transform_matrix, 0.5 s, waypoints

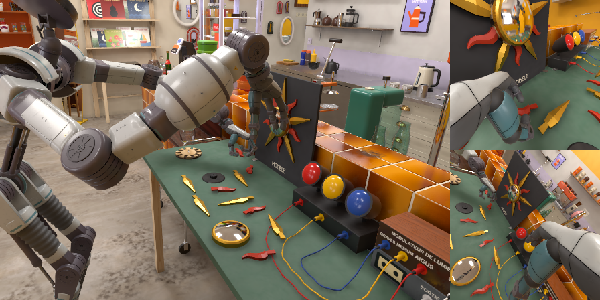R 812 -414 406, 7 -14 -99, 69 73 -5, 119, tips 21 -14 152, 30 130 154, 6 130 155. L 854 156 70, -3 -44 -90, -98 17 -5, 19, tips 24 -31 133, 26 -85 135, 8 -55 93. Base. Camera 572 -1304 707, 12 92 -38, 99 -12 2
right matrix: -0.723 0.687 0.075 0.812 0.674 0.725 -0.139 -0.414 -0.150 -0.050 -0.987 0.406; gripper: 0.119; thumb: 0.021 -0.014 0.152; index: 0.030 0.130 0.154; middle: 0.006 0.130 0.155
left matrix: -0.177 -0.984 -0.032 0.854 -0.879 0.173 -0.445 0.156 0.443 -0.050 -0.895 0.070; gripper: 0.019; thumb: 0.024 -0.031 0.133; index: 0.026 -0.085 0.135; middle: 0.008 -0.055 0.093
base: 0.000 0.000 0.000

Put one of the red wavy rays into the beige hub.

left matrix: -0.208 -0.977 -0.040 0.887 -0.869 0.204 -0.450 0.143 0.448 -0.059 -0.892 0.003; index: 0.025 -0.084 0.135; middle: 0.008 -0.055 0.092
